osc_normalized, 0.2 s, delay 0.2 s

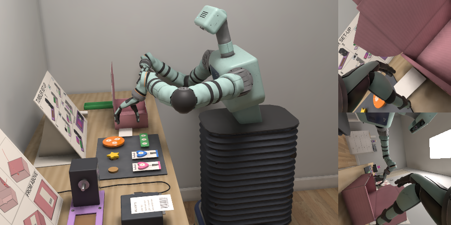R 486 -246 147, 51 62 -60, -20 76 62, 81, tips 13 -10 103, 18 89 104, 3 90 105. L 563 128 66, 0 2 -100, -100 5 1, 72, tips 12 3 104, 18 -81 105, 3 -81 105. Base. Camera 563 1688 690, -11 -93 -36, -99 12 -3

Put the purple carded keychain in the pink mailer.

[0.000, 0.000, 0.000, 0.000, 0.000, 0.000, -1.00, 0.000, 0.000, 0.000, 0.000, 0.000, 0.000, 0.000, 0.000, 0.000, 0.015, -0.020, -0.106, 0.008, 0.003, 0.005, -0.78, 0.000, 0.000, 0.000, 0.000, 0.000, 0.000, 0.000, 0.000, 0.000, 0.000, 0.000, 0.000]
